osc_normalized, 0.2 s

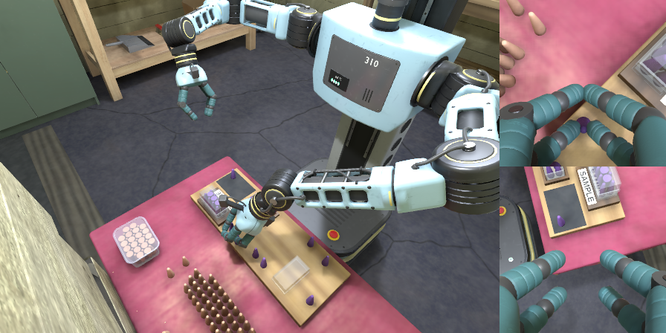R 443 -268 204, 13 48 -87, 97 -26 0, 28, tips 19 -22 131, 19 22 131, -19 22 131, -19 -23 131. L 564 39 67, 36 -35 -87, -70 -71 0, 0, tips 19 7 130, 19 -6 130, -19 -9 131, -19 11 131. Base. Camera 760 349 710, -43 -52 -73, -78 63 0

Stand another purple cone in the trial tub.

[0.000, 0.000, 0.000, 0.000, 0.000, 0.000, 0.50, 0.000, 0.000, 0.000, 0.000, 0.000, 0.000, 0.000, 0.000, 0.000, 0.000, 0.000, 0.000, -0.006, -0.003, 0.110, 0.000, 0.000, 0.000, 1.00, 0.000, 0.000, 0.000, 0.000, 0.000, 0.000, 0.000, 0.000, 0.000, 0.000, 0.000, 0.000, 0.000, 0.000, 0.000]
